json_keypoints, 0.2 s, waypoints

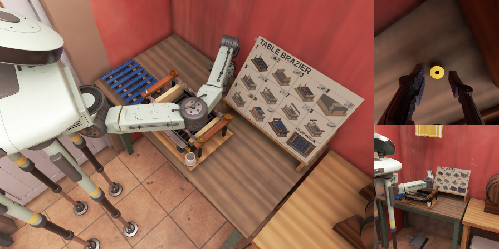R 829 58 47, 0 0 -100, -26 -97 0, 42. Base. Camera 281 -621 1022, 25 48 -84, 89 -46 0
{"arm": {"points": [829.1, 57.9, 166.7, 837.1, 88.1, 46.7, 821.1, 27.8, 46.6]}, "base": [0.0, 0.0, 0.000]}

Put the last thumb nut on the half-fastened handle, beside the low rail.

{"arm": {"points": [829.0, 57.9, 149.7, 837.2, 88.1, 29.7, 821.1, 27.8, 29.6]}, "base": [0.0, -0.1, 0.000]}
